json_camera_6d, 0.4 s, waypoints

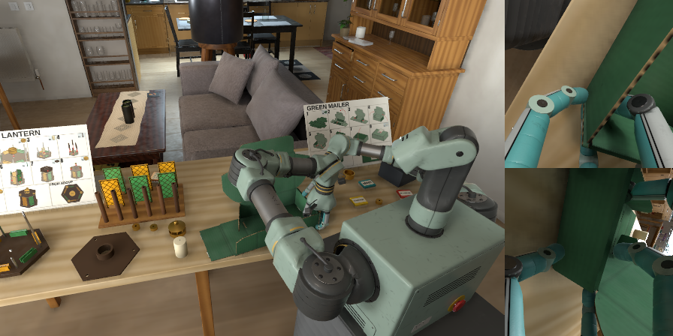R 191 94 1184, -63 77 -11, -68 -61 -41, 63, tips 0 -39 146, 34 19 147, -35 21 147. L 225 196 1110, -4 83 55, -99 -13 11, 5, tips 0 11 146, 8 -5 146, -10 -6 146. Base. Camera 1605, 1 -83 -56
{"right": {"position": [0.191, 0.094, 1.184], "rotation": [0.383, 0.190, -0.904, -0.675, -0.611, -0.414], "gripper": 0.063, "thumb": [0.000, -0.039, 0.146], "index": [0.034, 0.019, 0.147], "middle": [-0.035, 0.021, 0.147]}, "left": {"position": [0.225, 0.196, 1.110], "rotation": [-0.164, 0.536, -0.828, -0.986, -0.126, 0.114], "gripper": 0.005, "thumb": [0.000, 0.011, 0.146], "index": [0.008, -0.005, 0.146], "middle": [-0.010, -0.006, 0.146]}, "base": [0.000, 0.000, 0.000]}

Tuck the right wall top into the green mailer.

{"right": {"position": [0.192, 0.102, 1.185], "rotation": [0.381, 0.186, -0.906, -0.677, -0.611, -0.410], "gripper": 0.047, "thumb": [0.000, -0.039, 0.146], "index": [0.033, 0.019, 0.147], "middle": [-0.027, 0.015, 0.145]}, "left": {"position": [0.225, 0.194, 1.111], "rotation": [-0.162, 0.538, -0.827, -0.986, -0.126, 0.111], "gripper": 0.001, "thumb": [-0.001, -0.003, 0.138], "index": [-0.010, 0.002, 0.134], "middle": [0.009, 0.010, 0.132]}, "base": [0.000, 0.000, 0.000]}
